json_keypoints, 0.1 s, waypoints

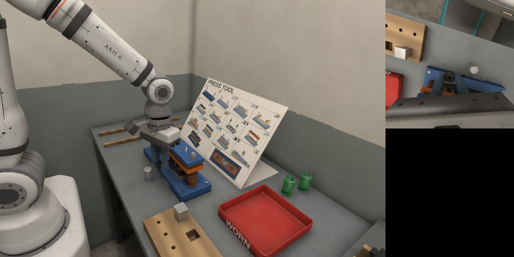R 396 -35 114, 0 0 -100, -38 93 0, 25. Base. Camera 187 -529 490, 48 76 -44, 85 -52 4
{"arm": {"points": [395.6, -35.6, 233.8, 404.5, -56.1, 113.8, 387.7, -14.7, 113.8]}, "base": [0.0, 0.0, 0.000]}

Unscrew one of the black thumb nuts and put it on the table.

{"arm": {"points": [387.0, -38.7, 188.6, 389.0, -48.5, 68.6, 385.6, -28.4, 68.6]}, "base": [0.1, 0.0, 0.000]}
